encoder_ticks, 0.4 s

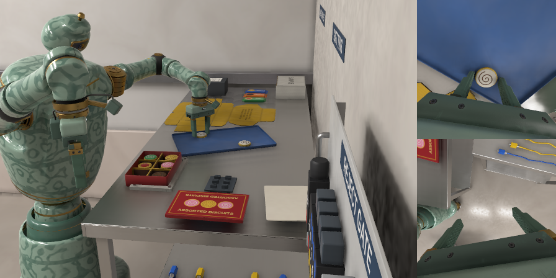R joints 128 31 -87 25 146 -150 10, 641 -437 269, 0 1 -100, 71 -70 -1, 110. L joints 89 97 -79 122 -122 99 -29, 383 455 21, 0 -1 -100, -40 -91 1, 54. Torso joints 182. Base. Camera 1315 -1041 651, -48 80 -35, 86 50 -3
3508,2405,1064,2335,3715,344,2157,110,3056,3151,1144,3441,660,3179,1723,54,182,0,0,2048

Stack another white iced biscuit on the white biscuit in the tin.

3507,2405,1064,2335,3715,344,2157,110,3052,3151,1141,3442,660,3171,1728,54,182,0,0,2048
